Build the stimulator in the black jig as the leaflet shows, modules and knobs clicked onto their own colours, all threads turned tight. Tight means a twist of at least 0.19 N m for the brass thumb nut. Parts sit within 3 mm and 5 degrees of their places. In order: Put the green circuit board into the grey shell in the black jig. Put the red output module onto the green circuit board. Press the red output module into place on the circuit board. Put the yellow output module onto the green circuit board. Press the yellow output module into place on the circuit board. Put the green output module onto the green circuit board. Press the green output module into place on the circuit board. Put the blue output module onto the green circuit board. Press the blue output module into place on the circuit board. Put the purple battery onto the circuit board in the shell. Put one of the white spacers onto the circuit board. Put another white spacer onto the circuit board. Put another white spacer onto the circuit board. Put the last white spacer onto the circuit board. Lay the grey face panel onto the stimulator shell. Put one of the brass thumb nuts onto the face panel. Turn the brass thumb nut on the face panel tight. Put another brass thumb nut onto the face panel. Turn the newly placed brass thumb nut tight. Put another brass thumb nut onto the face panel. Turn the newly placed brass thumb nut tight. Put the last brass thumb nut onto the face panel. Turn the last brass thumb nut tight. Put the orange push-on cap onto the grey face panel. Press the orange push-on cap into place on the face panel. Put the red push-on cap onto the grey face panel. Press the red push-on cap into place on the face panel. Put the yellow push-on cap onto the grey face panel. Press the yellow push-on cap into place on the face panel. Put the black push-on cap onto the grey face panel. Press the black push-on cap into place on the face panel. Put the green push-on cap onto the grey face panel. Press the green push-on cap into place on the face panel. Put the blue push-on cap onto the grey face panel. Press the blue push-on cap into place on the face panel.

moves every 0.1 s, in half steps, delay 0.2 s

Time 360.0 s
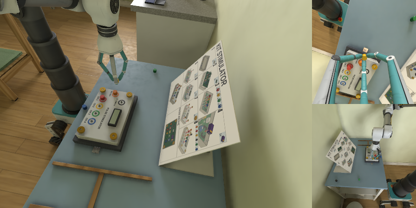C552 R465615365500600500595500469013t500488698i512507699m490506699e414509297

R447506404498506501500t500510497i483489493m518492493
R460510428
R473514453
R485512476
R493506490i482492493m517491493
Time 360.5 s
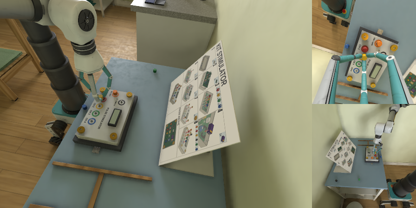C552 R455617346500600500594500466013t500488698i513506699m490507699e394507289

hold
hold
hold
R498500501
R498502501i481492493m516491493
R498504501
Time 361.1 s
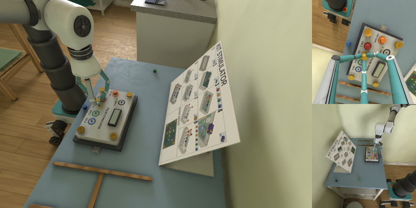C552 R454618344500600500594500466013t500488698i513506699m490506699e393508288

R498506501
R499510503
R499512503
R499510503
R499506503502502499500
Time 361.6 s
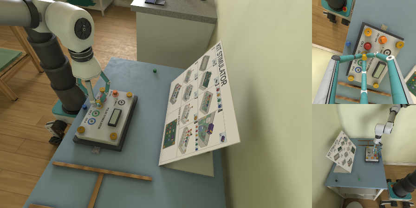C552 R454620344500600500594500466013t500488698i512507699m490506699e393508289

hold
hold
Rt500510497i481493492m517491493
hold
Rt500505499i490496497m509495497
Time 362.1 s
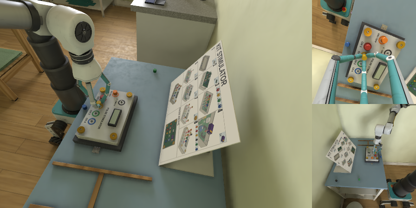C552 R454621344500600501594500465013t500488698i512507699m490506699e393509289

R499500503t500501500i501500500m500501500
Rt500499500
Rt500499500i502500500m499502500
Rt500498500i502500500
Rt500497500i502501500m498501500
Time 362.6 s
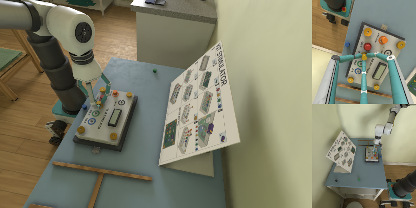C552 R454621344500600501594500465016t500486699i514508699m488507700e393509289

Rt500496500i503502500m497502500
Rm496503500
Rt500498500m496502500
Rt500498500
hold
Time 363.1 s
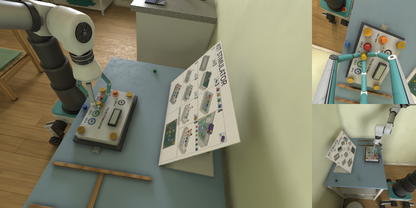C552 R455621344500600501594500465025t500481699i517510699m484510700e393509289

R497490504e500492500
R498482505t500502501i498499501m503498500
R499476507t500504501i496498501m505497500
R498478505t500504500i496498500
R499484503t500506500i495497500m505497500
Rt500506500i495497500m505497500
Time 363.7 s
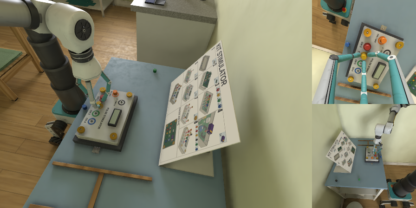C552 R455619345500600501594500465021t500483700i515508700m486508700e393507288

R499500503t500505500i495497500m505497500
R497508504t500506500i495497500m505497500
R497514504t500506500i495497500m505497500
R497516504t500505500i495497500m505497500
R496520505t500501499i498499499m501500500
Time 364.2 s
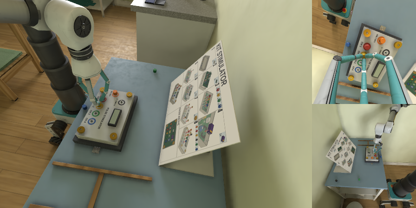C552 R455618345500600501594500465004t500492700i507504700m493504700e393507289

R496524505t500506497i492496496m507497497
R496526505t500508497i490495496m509496497
Rm509496497
hold
hold
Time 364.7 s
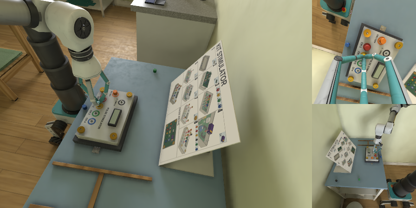C552 R455619345501600500594499465000t500493699i505505699m496502698e393508289

R496506502
R499492503t500503499i496496498m502499499
R499484503t500494500i505500500m494503501
R499480503t500489501i510504501m489506502
Rt500489501i511505501m490506502
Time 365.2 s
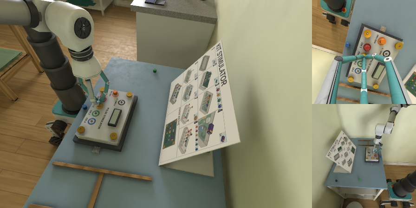C552 R454619345500600501594500465000t500494699i505504699m495503698e393508289

Ri507504501
hold
Rm499501500
hold
hold
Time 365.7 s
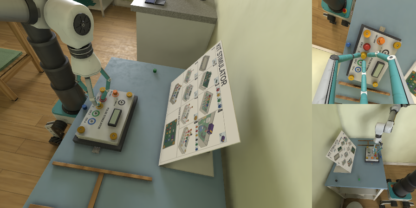C552 R455617345500600501594500465023t500482700i516509700m484509700e393507288

B500504500
B500516500
B499532500
B499546500
B499552501
B499549501
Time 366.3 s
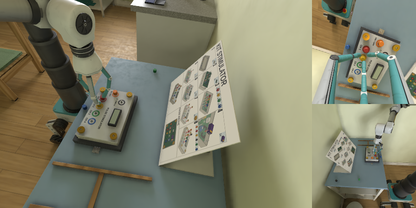C552 R456617352500600502594501465024t500482700i516509700m484509700e396507300

B499539500
R495502491500500500500 B500523500
hold
hold
hold
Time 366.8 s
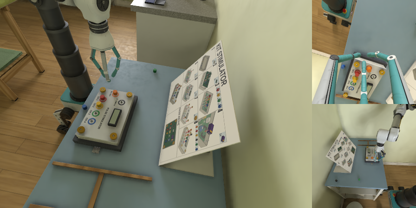C552 R460616378500600499594500466024t500482700i516509700m484509700e397507318

hold
hold
hold
hold
hold
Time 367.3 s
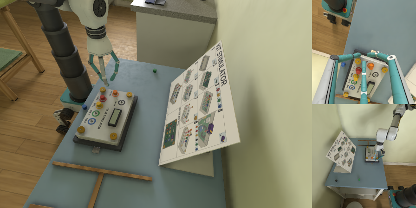C552 R459617372500600501594500465024t500482700i516509700m484509700e397507317

hold
hold
hold
hold
hold
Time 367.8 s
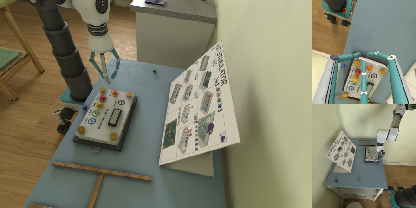C552 R459617374500600500594500465024t500482700i516509700m484509700e398507317

R512482510
R529470521t500498500i502501500m498501500
R554474535t500497500i503502500m497502500
R571488544
R563508539
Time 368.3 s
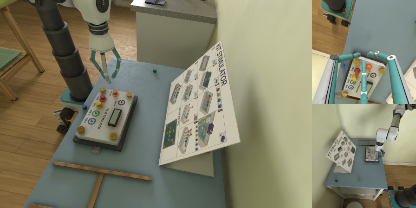C552 R462614376500600500594500465026t500481700i517509700m483510700e401507318

R544520529
R520518517
R506510508
hold
hold
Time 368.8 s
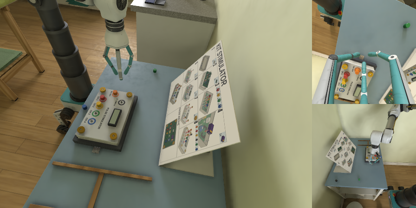C552 R472616382500600500594500465030t500479700i519511700m481511700e411509322

hold
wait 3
R499496503e496500497
Re496504497
Re495508496
Re493514495
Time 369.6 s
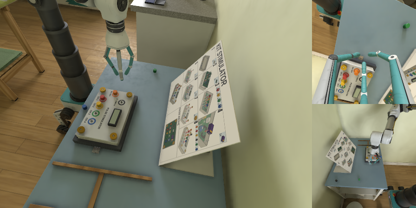C552 R472617382500600500594500465030t500479700i519511700m481511700e412509322

Re490518494
Re490520494
Re489522492
R499496503e489526492
Re489530492
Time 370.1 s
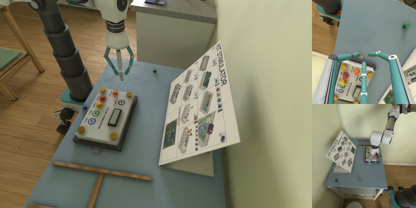C552 R472617382500600500594500465030t500479700i519511700m481511700e410513321

Re488532490
Re488534490
Re489536492
Re489536492
Re489536492
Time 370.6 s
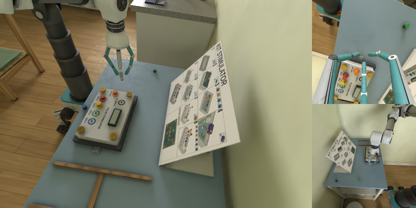C552 R472616382500600500594500465030t500479700i519511700m481511700e409520320

Re489536492
Re492534493
Re492536493
Re494534492
Re494536492
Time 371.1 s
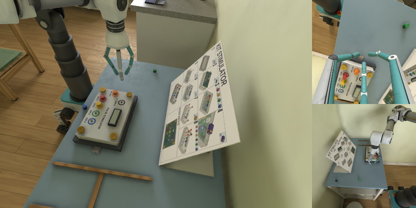C552 R472616382500600500594500465030t500479700i519511700m481511700e408527319

Re494538492
Re494542492
Re496540493
Re496538493
Re497532495
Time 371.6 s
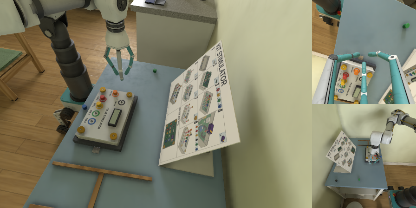C552 R472616382500600500594500465030t500479700i519511700m481511700e407534317

Re497528495
R496500502e498524496
Re495522496
Re496518497
Re496512497
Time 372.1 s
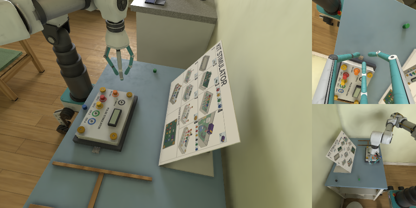C552 R472617382500600500594500465030t500479700i519511700m481511700e408540317

hold
hold
R501498502
hold
hold
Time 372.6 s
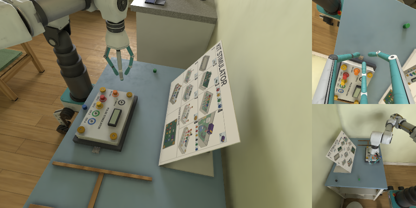C552 R472616382500600500594500465030t500479700i519511700m481511700e408541316

R522502516t500501500i499499500m501499500
R547504529
R584508553498502501500
R613512569
R633512581499504498500
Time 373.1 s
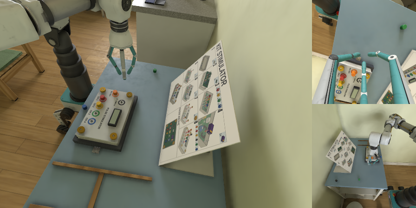C552 R478617385500600500594500465028t500480700i518510700m482510700e416541319

R642514586499504498500e633500581
R645514587499504498500e626502590
R645514587499504498500e620504600
R648514580501506497500e612510606
R653512571e604514612
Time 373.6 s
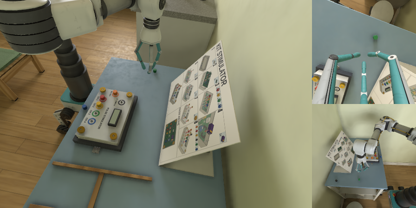C552 R507620402499600499593501463028t500480700i518510700m482510700e444541337

R658512555501504497500e595514617
R661510540501504497500e587518623
R659510523499504498500e578520631
R653508508498504496500e570522637
R635510499498504496500e556522638
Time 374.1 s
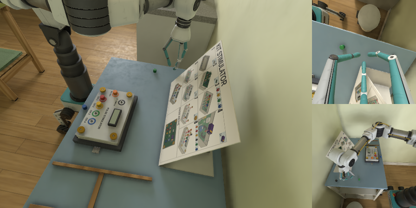C552 R540623413498600500591502459028t500480700i518510700m482510700e464543363

R614512494
R591516493
R567520494
R543522496
R520516496
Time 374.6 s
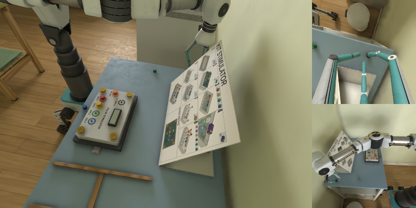C552 R564627413499600500591501458028t500480700i518510700m482510700e475548392

hold
hold
hold
hold
hold
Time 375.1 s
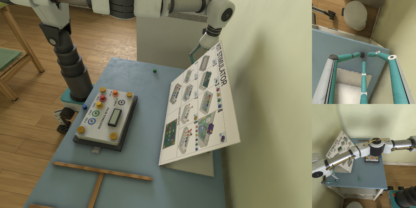C552 R568629412500600500591500458028t500480700i518510700m482510700e476550400

R493498504500502500500
R492500502
R487512500
R483522498502500499500
R485528497
R490526498
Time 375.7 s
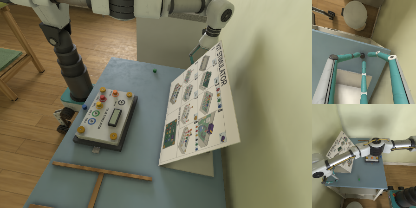C552 R567631412500600500590500457028t500480700i518510700m482510700e475551397

R495516503
hold
hold
Rt500504500i496498500m504498500
Rt500505500i495497500m505497500
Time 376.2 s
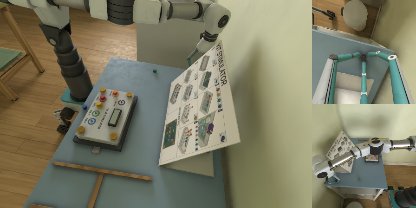C552 R566635411500600500590500457028t500480700i518510700m482510700e475553395

Rt500505500m505497500
Rt500505500i495497500m505497500
Rt500504499i495497498m506497498
Rt500509496i488494495m512493495
Rt500514494i483490492m518490492
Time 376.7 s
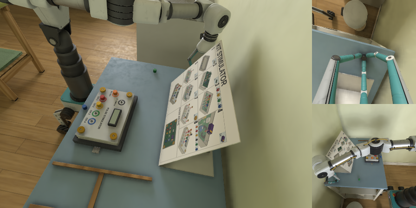C552 R566635411500600500590500457015t500486700i512507700m488507700e475553395

hold
Rt500512496
Rm516490493
hold
hold
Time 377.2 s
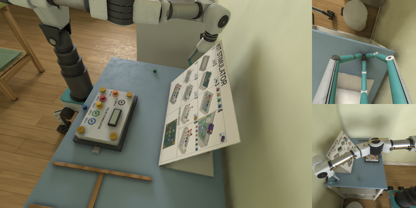C552 R566635411500600500590500457013t500488698i511506699m489507699e475553395

hold
hold
R492496502
hold
hold
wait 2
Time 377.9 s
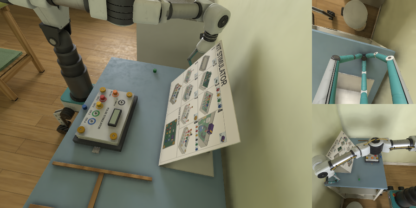C552 R566635411500600500590500457013t500488698i511506699m489507699e475553394

R494472501
R489446501
R468420503500502500500e488452439
R443408507500504500500
R412418508500504500500
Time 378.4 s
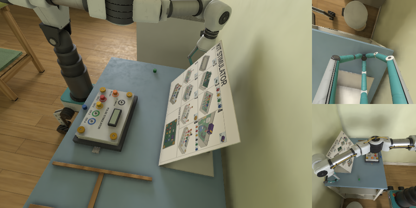C552 R565628412500600500590500457013t500488698i511506699m489507699e474549389

R381440510500506500500
R359464506e440472364
R343480494501506502500e430480367
R339490474501506502500e421486372
R344496449501508502500e408492372
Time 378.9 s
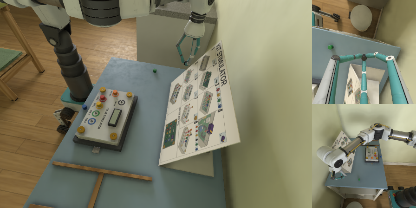C552 R542617412501600500589499454013t500488698i511506699m489507699e464540361

R354500423501508502500
R367500401502508504500i484490493m516489493
R378500388500508504500
R385498380499508503500
R388498378499508503500e368508409
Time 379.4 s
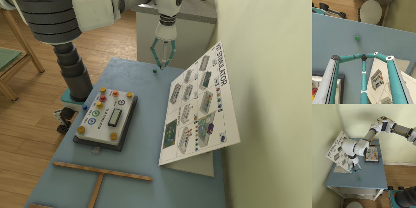C552 R513616396501600500586499449013t500488698i511507699m489506699e442539335

R389498375501508502500e360506418
R391498374
R392498376499506503500
R397498382498506501500
R409500396
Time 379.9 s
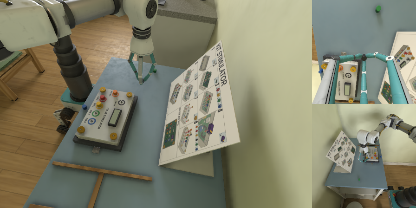C552 R490617369501600501583500445013t500487698i511507699m489506699e413541318

R424500416498504501500
R442502438
R463502459
R479500477
Rt500511497i484489493m517490492
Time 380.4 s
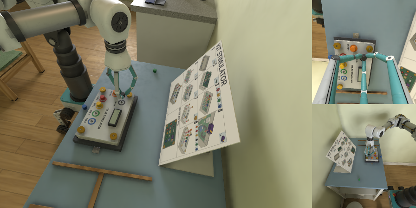C552 R475617352501600500582500443013t500488698i511507699m489506699e392544313

hold
R499498503
hold
Rm515491494
hold
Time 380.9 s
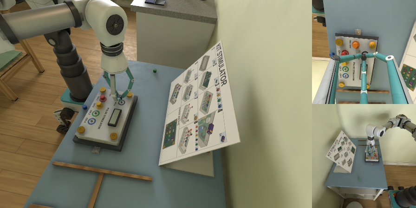C552 R474617351500600500582500443013t500487699i511505699m490506699e390544313

hold
R502498504
hold
hold
hold
hold
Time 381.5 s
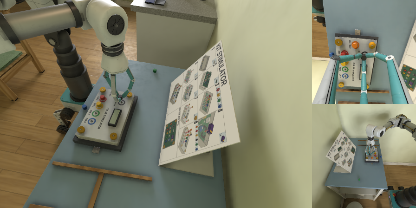C552 R475618351500600500582500443013t500487699i511505699m489506699e391544313

R502498499
R505500497
R505504497
R503508501
R499512503
R499512503
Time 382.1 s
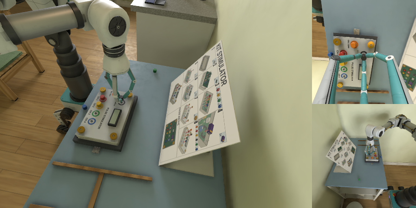C552 R476618350500600500582500443013t500487699i511505699m489506699e392544313

R498510501
hold
hold
R499500503
hold
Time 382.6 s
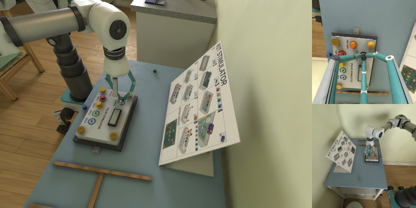C552 R476620350500600500582500443013t500487699i511505699m490506699e392545313

R500500504
R498500505
R496500505
hold
R494500501
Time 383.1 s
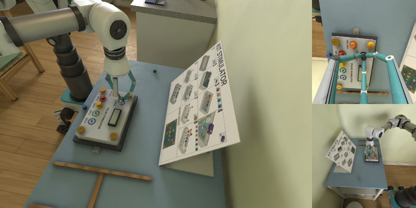C552 R476620350500600500582500443013t500487699i511505699m489506699e392545313

R496500500
R497500499t500513496m514490494
R502498499
R503496501
R504496503
